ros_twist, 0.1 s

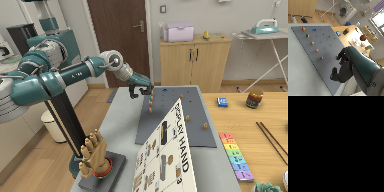R 483 -289 145, 0 -1 -100, 95 30 0, 17, tips 17 24 107, 17 69 108, 6 44 75, -10 40 66, -21 39 60. Base. Camera 498 -838 513, -1 83 -55, 100 -5 -9

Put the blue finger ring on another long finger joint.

twist: {linear: {x: 0.121, y: 0.198, z: -0.055}, angular: {x: 0.01, y: -0.03, z: 0.05}}
gripper: {position: 0.017}
thumb: {thumb_x: 0.000, thumb_y: 0.000, thumb_z: 0.000}
index: {index_x: 0.000, index_y: 0.000, index_z: 0.000}
middle: {middle_x: 0.000, middle_y: 0.000, middle_z: 0.000}
ring: {ring_x: 0.000, ring_y: 0.000, ring_z: 0.000}
little: {little_x: 0.000, little_y: 0.000, little_z: 0.000}
cmd_vel: {linear: {x: 0.000, y: 0.000}, angular: {z: 0.00}}
